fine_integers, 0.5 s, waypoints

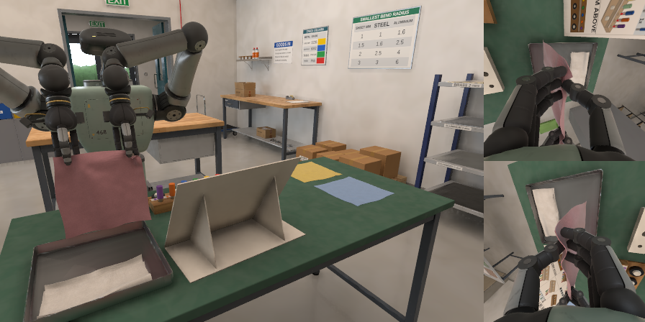R 472 -147 294, 37 2 -93, -93 -6 -37, 0, tips 0 -7 143, 23 3 144, 0 10 147, -23 4 144. L 461 14 292, 37 2 -93, 93 5 37, 0, tips 0 6 142, 23 -6 145, 0 -12 146, -23 -6 145. Base. Camera 1399 -41 537, -87 40 -30, 42 91 0
47226,-14708,29353,-20667,19460,-3743,0,0,-673,14342,2303,349,14410,0,1024,14712,-2303,417,14425,46060,1427,29170,19695,20702,3979,9,0,603,14245,2303,-590,14473,0,-1175,14635,-2303,-633,14469,0,0,0

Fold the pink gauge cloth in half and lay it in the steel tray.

47928,-19398,29056,-20952,19073,-3724,47,0,-120,14105,2303,399,14456,0,264,14446,-2303,408,14414,46141,-3374,28815,19307,20996,4075,42,0,262,14104,2303,-653,14474,0,-674,14429,-2303,-621,14473,1,7,-2
